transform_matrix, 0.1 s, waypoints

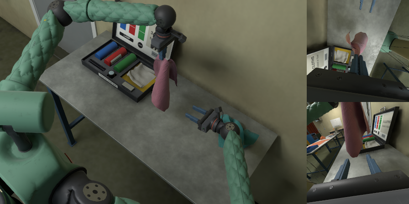R 732 -220 193, 1 98 -17, 100 -1 0, 50. L 732 -21 432, 0 -1 -100, -100 0 0, 2. Base. Camera -34 -569 1317, 49 37 -79, 64 -77 3
right matrix: 0.006 1.000 0.005 0.732 0.175 -0.006 0.985 -0.220 0.985 -0.005 -0.175 0.193; gripper: 0.050
left matrix: 0.004 -1.000 0.003 0.732 -1.000 -0.004 -0.011 -0.021 0.011 -0.003 -1.000 0.432; gripper: 0.002
base: 0.000 0.000 0.000

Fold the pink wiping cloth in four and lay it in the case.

right matrix: 0.002 1.000 0.006 0.730 0.125 -0.006 0.992 -0.215 0.992 -0.001 -0.125 0.185
left matrix: 0.004 -1.000 0.003 0.730 -1.000 -0.004 -0.013 -0.020 0.013 -0.003 -1.000 0.435; gripper: 0.003
base: 0.000 0.000 -0.001
